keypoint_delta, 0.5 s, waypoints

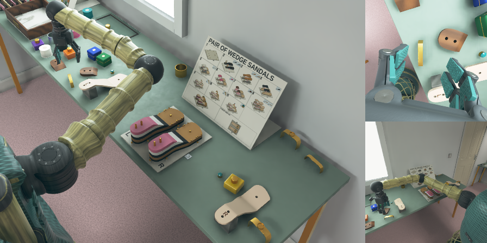R -516 1012 1442, 1 100 0, 99 -1 11, 74. Base. Camera 1138, 0 70 71, 100 0 0

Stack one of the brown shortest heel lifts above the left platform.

R407527601512499452482500551 B500500500
